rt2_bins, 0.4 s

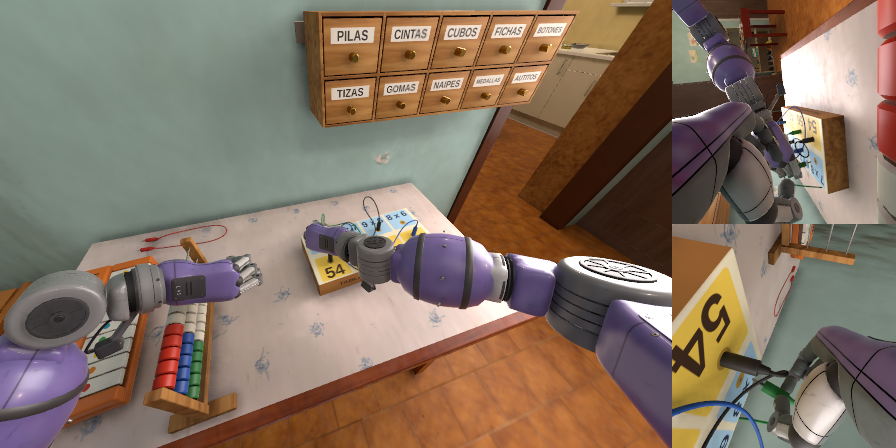R 592 82 102, 89 10 -43, -10 99 3, 0, tips 20 35 106, 19 55 108, 7 46 62, -10 43 56. L 411 209 171, 83 -5 -55, 6 100 0, 12, tips 18 -28 107, 18 -66 108, 6 -44 74, -10 -40 66. Base. Camera 176 8 532, 72 7 -69, 9 -100 0

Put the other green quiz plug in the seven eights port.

0 128 129 127 121 118 128 255 128 128 128 128 128 128 128 128 128 128 128 128 128 128 128 128 128 128 225 128 128 128 128 128 128 128 128 128 128 128 128 128 128 128
